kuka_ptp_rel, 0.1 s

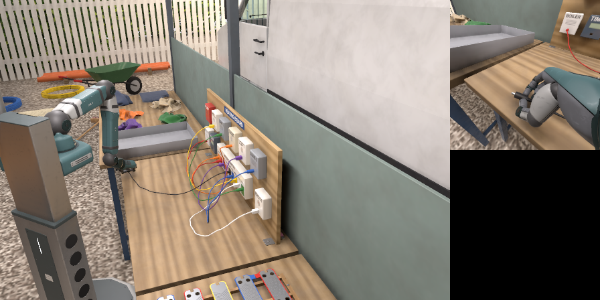R joints -6 73 121 -63 48, 504 80 15, 28 48 -83, 86 -51 0, 2, tips 17 34 106, 19 58 108, 6 43 69. Torso joints 768. Base. Camera -909 -1314 964, 81 43 -40, 45 -89 -4

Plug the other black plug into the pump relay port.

PTP_REL {A1 0.16, A2 -1.46, A3 1.29, A4 0.18, A5 -0.12}
GRIP(0.0)
SET_middle({middle_x -0.1, middle_y 0.0, middle_z -1.0})
